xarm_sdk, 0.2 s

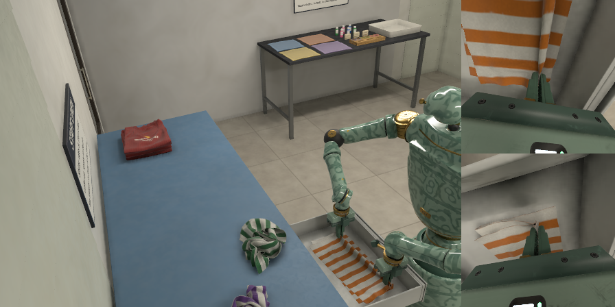R 457 -156 709, 4 5 -100, -100 1 -4, 4. L 436 140 709, 2 -7 -100, -100 3 -2, 3. Base. Camera 1259 998 1986, -24 -82 -51, -94 33 -9
right.set_servo_cartesian([457.2, -156.3, 708.7, -177.9, 3.0, -90.5])
right.set_gripper_position(29)
left.set_servo_cartesian([436.4, 139.8, 709.0, -178.9, -3.8, -91.7])
left.set_gripper_position(26)
base.move(0.0, 0.0, 0.0)

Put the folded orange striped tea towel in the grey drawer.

right.set_servo_cartesian([452.7, -156.9, 707.2, -180.0, 2.5, -90.6])
right.set_gripper_position(0)
left.set_servo_cartesian([436.8, 140.6, 706.5, -181.0, -3.2, -91.1])
left.set_gripper_position(39)
base.move(0.0, -0.1, 0.0)
